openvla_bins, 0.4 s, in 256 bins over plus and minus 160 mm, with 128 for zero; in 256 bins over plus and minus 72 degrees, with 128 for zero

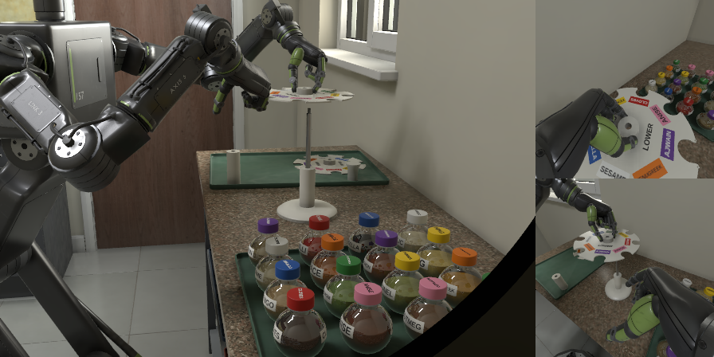R -55 -147 1151, -23 63 74, 92 -11 38, 59, tips 15 -4 125, 15 97 125, 6 44 74, -10 40 66, -21 39 59. L 92 -218 1340, -14 97 -20, -96 -8 28, 21, tips 16 -21 125, 15 -68 125, 6 -45 63, -10 -43 56, -22 -42 51. Base. Camera 489, 0 -96 -29

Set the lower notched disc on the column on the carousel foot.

128 128 127 128 128 128 158 128 128 128 128 128 128 128 128 128 128 128 128 128 128 128 135 145 112 128 126 128 15 127 128 127 128 128 128 128 128 128 128 128 128 128 128 128 128 128 128
